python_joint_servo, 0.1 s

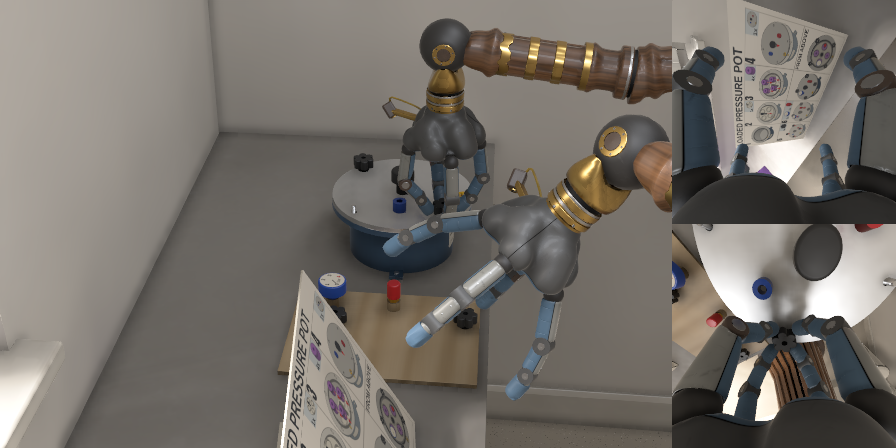R joints 11 -7 6 103 0 -96 163, 461 -371 133, -1 0 -100, -100 1 1, 31, tips 0 -24 179, 28 2 179, 0 27 179, -28 2 179. L joints 77 48 -131 126 -2 -70 119, 556 150 291, 64 -9 -76, -54 -76 -36, 195, tips 0 110 179, 110 0 179, 0 -110 179, -110 0 179. Torso joints 630. Base. Camera 810 1204 1078, -9 -85 -52, -99 12 -2
right.servo_j([0.200, -0.121, 0.113, 1.796, 0.007, -1.684, 2.840])
right.gripper.move(0.031)
right.move_thumb(0.000, -0.024, 0.179)
right.move_index(0.028, 0.002, 0.179)
right.move_middle(0.000, 0.027, 0.179)
right.move_ring(-0.028, 0.002, 0.179)
left.servo_j([1.351, 0.834, -2.291, 2.201, -0.030, -1.215, 2.084])
left.gripper.move(0.195)
left.move_thumb(0.000, 0.110, 0.179)
left.move_index(0.110, 0.000, 0.179)
left.move_middle(0.000, -0.110, 0.179)
left.move_ring(-0.110, 0.000, 0.179)
torso.move(0.630)
base.move(0.000, 0.000, 0.000)

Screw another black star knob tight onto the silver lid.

right.servo_j([0.186, -0.122, 0.122, 1.797, 0.006, -1.682, 2.670])
right.gripper.move(0.039)
right.move_thumb(0.000, -0.030, 0.178)
right.move_index(0.032, 0.001, 0.178)
right.move_middle(0.000, 0.032, 0.178)
right.move_ring(-0.032, 0.002, 0.178)
